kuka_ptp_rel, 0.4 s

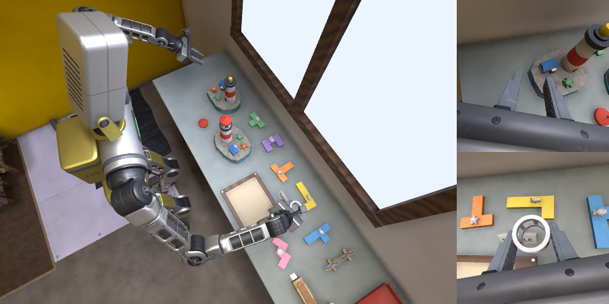R joints 23 39 -5 81 -125 63 -25, 575 -382 121, 64 23 -73, 35 -94 1, 46. L joints 70 99 -94 115 -98 20 1, 433 416 188, 71 -21 -67, -29 -96 0, 33. Torso joints 438. Base. Camera 253 -471 1175, 13 36 -92, 94 -34 0

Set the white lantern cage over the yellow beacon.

R: PTP_REL {A1 5.55, A2 0.32, A3 -2.40, A4 11.86, A5 0.58, A6 11.48, A7 7.45}
R: GRIP(38.2)
L: PTP_REL {A1 0.03, A2 0.06, A3 0.05, A4 0.07, A5 0.02, A6 0.06, A7 -0.01}
